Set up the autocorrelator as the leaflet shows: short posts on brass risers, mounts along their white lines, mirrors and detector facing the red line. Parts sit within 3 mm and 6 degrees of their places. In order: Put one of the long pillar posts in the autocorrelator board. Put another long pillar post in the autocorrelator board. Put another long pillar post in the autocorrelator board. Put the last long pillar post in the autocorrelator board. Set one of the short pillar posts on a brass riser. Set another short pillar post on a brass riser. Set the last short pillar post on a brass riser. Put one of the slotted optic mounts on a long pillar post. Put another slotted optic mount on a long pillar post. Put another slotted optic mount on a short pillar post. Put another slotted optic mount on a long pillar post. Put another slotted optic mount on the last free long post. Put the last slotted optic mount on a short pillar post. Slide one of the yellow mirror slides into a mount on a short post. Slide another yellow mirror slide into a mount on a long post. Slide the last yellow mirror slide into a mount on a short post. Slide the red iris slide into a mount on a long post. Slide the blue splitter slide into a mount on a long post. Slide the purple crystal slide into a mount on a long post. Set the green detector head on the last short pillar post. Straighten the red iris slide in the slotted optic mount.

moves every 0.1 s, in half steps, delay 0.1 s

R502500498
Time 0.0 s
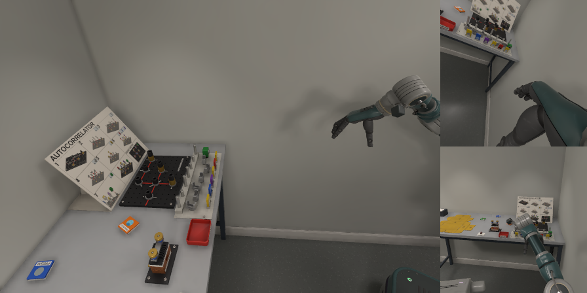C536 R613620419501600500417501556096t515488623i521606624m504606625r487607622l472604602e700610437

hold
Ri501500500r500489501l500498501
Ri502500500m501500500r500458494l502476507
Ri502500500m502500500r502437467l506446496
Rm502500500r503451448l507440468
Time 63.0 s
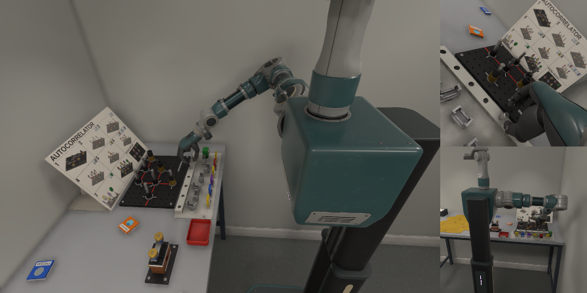C536 R457660449500600500402500482027t515526624i524567626m507568625r490540566l478539559e550571468

R502514496
R502528496t500502500i500496499m500498500
R502532496t500504500i500494499m500496500
R502524498t500504500i500495500m500496500
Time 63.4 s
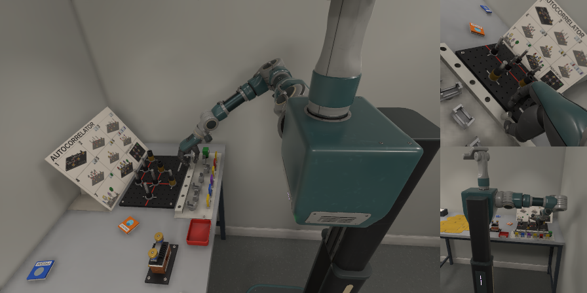C536 R457664448501600500402501482024t515527624i524565625m507567625r490540566l479539560e549572468

R502512498t500504500i500497500m500496500
Rt500503500i500496500m500496500
R504500496t500503500i500496500m500496500
Rt500503500i500496500m500496500
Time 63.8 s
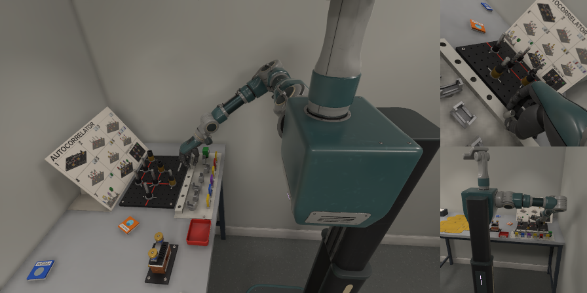C536 R457667449500600500402500482014t515532624i524559625m507561625r490540566l479539560e548573468

Rt500504500i500496500m500496500
Rt500504500i500496500m500495500
Rt500504500i500501500m500495500
Rt500499500i500501500m500498500
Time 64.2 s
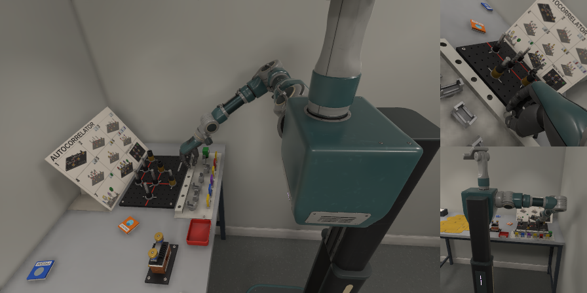C536 R457667449500600500402500482007t515535624i524556626m507557625r490540566l479539560e548573468

Rt500504499i499497499m500499499
R502494496t501509497i499494499m499497498r500500497l500500498
R502476496t501508498i499496499
R498452496i499496499r500500497l501500497
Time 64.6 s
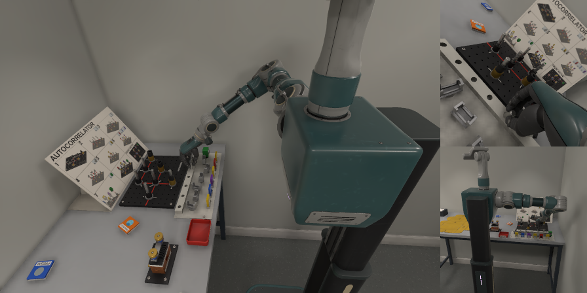C536 R457666449501600500402501482006t515535624i524556626m506556625r490540565l479539559e548573468

R480436496r500500497
R460430498t500508497i499495498r500500497l501501497
R431436496t500509497i499494498m500496498r500500497
R413448498t501510497r500500497l500500498
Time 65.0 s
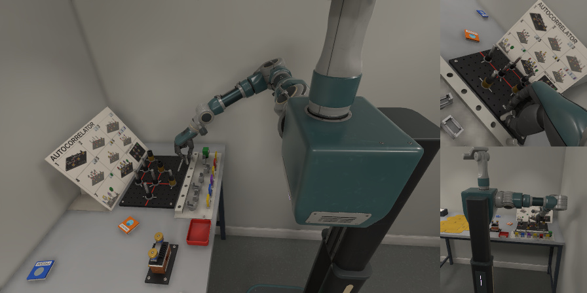C536 R453655449500600500402500482004t515536624i524556626m506556625r490540561l480539556e549571468

R405462497r500501497l500500498
R405472497l500500498e427534489
R413482496t501507498l500501498
R427494497t501506498i498495498m500497499r499501499
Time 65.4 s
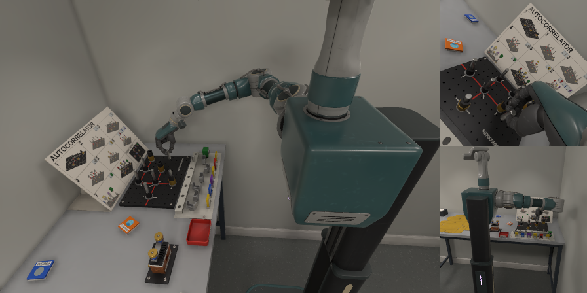C536 R431646449501600500402501482004t515537624i524556626m506556625r491541558l479540553e536579467

R451512497t501507498r499501499l500501499
R472522499t501509497i498494497m500496498l500501499
R490516499i499494498r500501499
Rl500501499
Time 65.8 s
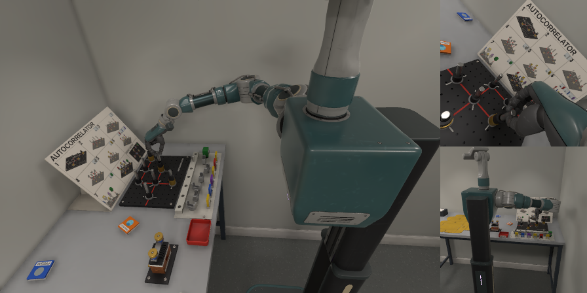C536 R421649448501600500402501482004t515537624i524556625m506555625r490541557l478541552e525584464

Rr500502499
Rt501506498i499495498m500498499
R502500496
R502502496496500504500
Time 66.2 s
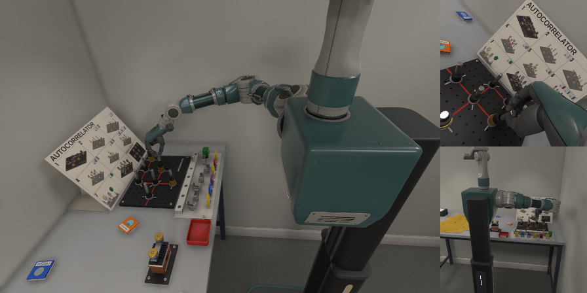C536 R421649449500600500402501482004t515537624i524555626m506555625r490543556l478542551e525584463

R504504498493500509500l500500501
R506506499495500509500
R504508498
R502510496
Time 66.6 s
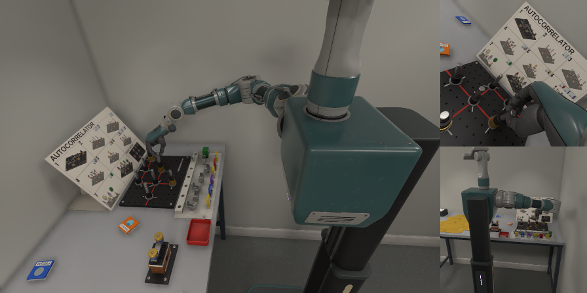C536 R421651449496600497402495482004t515536624i524555625m506555625r490543556l478542551e527585464

R502510496
R502510498
R502510498
R502510498
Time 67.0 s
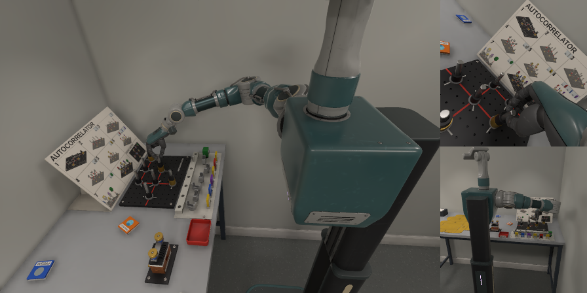C536 R421653448496600497402495482004t515536624i524555625m506555625r490544556l478542551e526585464

R502510498
R502510496
R502510496
R502508498
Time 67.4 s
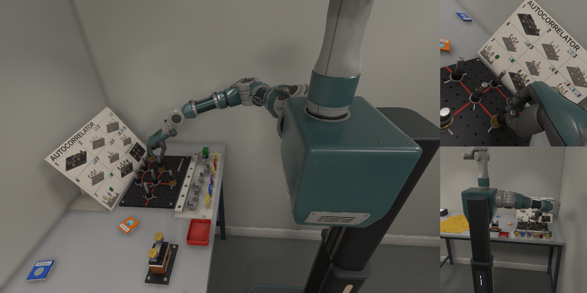C536 R421656448496600497402495482004t515536624i524555625m506555625r490544556l478542551e526586463

R502508498
R502506498
hold
hold
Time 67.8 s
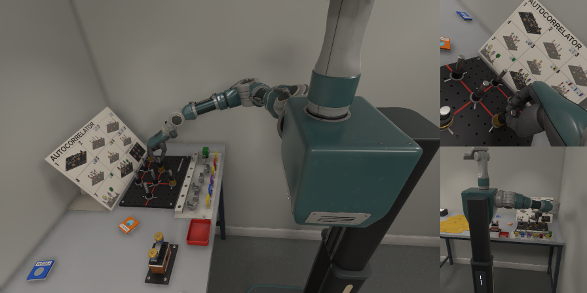C536 R421657449496600497402495482004t515536624i524555625m506555625r490544556l478542551e525587463

Rt500504499i499498499m500499500
R502500498500502500500t500499500i500499500m500499500
Ri500501500m500501500
Rt500498500i500502500m500502500
Rt500498500i500503500m500503500
R504494496t500501500i500499500m500500499
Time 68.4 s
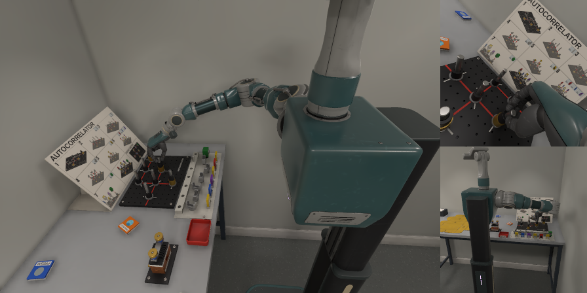C536 R421658449496600497402495483007t514534624i524557625m506556625r490544556l478542551e525587463

R504474496t500496500i500506500m500506500r500499501l500500501
R504452498t500493500i500509500m500509501r500498503l501498503
R516436501502498500500r500496504l501497504
R533434509t501496500m500505500r500498506l500499504
